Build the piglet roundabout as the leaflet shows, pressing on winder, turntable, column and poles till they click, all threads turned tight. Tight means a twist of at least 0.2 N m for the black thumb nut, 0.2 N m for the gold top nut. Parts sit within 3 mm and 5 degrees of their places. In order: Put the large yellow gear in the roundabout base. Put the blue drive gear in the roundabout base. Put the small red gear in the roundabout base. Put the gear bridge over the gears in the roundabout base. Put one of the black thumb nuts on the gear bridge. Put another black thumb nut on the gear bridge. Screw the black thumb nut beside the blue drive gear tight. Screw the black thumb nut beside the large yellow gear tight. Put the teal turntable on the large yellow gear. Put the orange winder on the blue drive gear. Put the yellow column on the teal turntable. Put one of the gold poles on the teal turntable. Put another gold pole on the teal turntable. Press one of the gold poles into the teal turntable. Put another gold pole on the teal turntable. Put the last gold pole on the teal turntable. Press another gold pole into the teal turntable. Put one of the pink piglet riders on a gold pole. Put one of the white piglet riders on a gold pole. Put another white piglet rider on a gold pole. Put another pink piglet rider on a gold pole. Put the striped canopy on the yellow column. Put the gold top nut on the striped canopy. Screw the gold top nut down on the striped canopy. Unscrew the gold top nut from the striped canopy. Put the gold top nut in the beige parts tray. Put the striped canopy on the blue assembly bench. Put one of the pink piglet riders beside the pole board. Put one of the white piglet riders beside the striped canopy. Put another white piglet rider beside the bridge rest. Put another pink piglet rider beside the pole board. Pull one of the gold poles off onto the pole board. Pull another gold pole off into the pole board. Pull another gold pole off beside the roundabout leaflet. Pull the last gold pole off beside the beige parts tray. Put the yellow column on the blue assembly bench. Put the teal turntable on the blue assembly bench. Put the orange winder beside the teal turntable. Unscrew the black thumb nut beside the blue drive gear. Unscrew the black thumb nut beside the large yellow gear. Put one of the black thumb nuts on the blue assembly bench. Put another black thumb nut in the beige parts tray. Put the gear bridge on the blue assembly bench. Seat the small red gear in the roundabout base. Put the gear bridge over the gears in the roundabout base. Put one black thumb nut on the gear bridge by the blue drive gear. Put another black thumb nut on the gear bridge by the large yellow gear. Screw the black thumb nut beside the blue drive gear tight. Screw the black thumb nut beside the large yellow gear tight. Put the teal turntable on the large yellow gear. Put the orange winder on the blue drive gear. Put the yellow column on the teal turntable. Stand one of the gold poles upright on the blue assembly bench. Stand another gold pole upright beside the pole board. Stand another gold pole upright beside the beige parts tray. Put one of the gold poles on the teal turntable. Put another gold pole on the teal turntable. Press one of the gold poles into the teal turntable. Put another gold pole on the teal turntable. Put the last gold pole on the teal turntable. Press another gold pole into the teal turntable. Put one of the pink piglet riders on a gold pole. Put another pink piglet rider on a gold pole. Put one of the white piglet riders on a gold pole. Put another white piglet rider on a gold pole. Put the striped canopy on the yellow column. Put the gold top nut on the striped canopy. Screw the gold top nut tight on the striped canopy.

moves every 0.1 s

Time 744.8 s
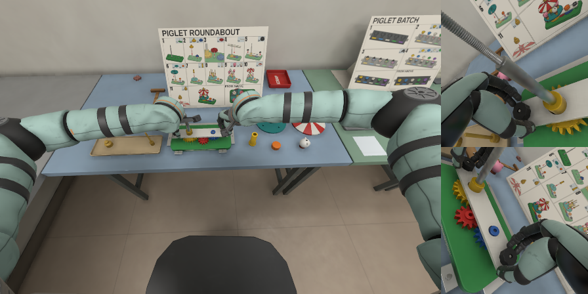C557 R504616344501600499461502592029t513518604i520559605m505559605e583551299 L457616342500600500545500411035t514486605i520439605m505439605e400561292 E501546

R500498500501553500500 L500499499500534500500
R500498499501541499500i500501500m500501500 L500499499500548500500
R499497499501520499500 L499498498500552500500
Rt499499500i500502500m501502500 L500498498500552499500
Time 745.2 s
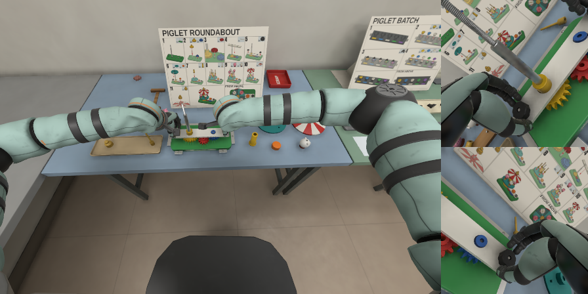C557 R504615344500600500507500600030t513518604i520560605m505560605e573552301 L457616342499600499476499403032t513483605i520439605m505439605e390560283 E501546

L501498499500552499500
L501498500500551499500
L500498500500550499500
L500497501500542499500
